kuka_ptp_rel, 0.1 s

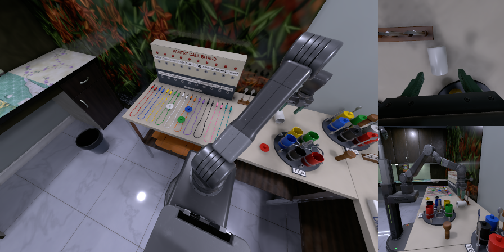R joints 27 59 54 0 68 -31, 616 -357 105, 0 0 -100, 7 -100 0, 76. Torso joints 469. Base. Camera -101 25 699, 53 21 -82, 37 -93 0

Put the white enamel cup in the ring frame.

PTP_REL {A1 -0.33, A2 0.36, A3 -0.32, A4 0.05, A5 -0.04, A6 -0.11}
